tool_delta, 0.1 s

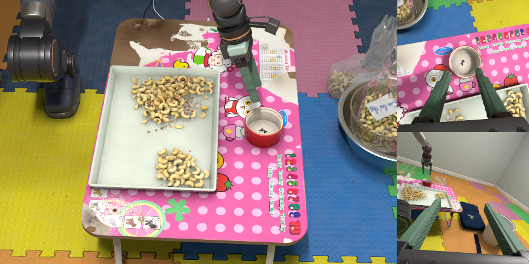R -618 832 1056, 90 11 -43, -39 -28 -88, 80. L 135 1033 1034, 33 93 -19, -16 -14 -98, 46. Camera 1440, 1 75 66, 100 -1 0

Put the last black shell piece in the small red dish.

L494497477500498500534
